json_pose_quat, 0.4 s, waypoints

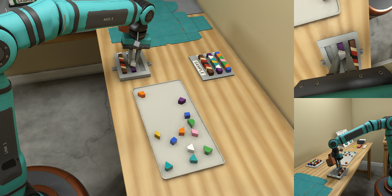R 692 166 55, -16 7 -99, -90 39 17, 18. Camera 215 -580 758, 41 55 -73, 80 -60 0
{"arm": {"position": [0.692, 0.166, 0.055], "rotation": [0.048, 0.547, -0.833, -0.072], "gripper": 0.018}}

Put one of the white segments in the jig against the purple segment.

{"arm": {"position": [0.692, 0.165, 0.044], "rotation": [0.048, 0.543, -0.835, -0.072], "gripper": 0.013}}
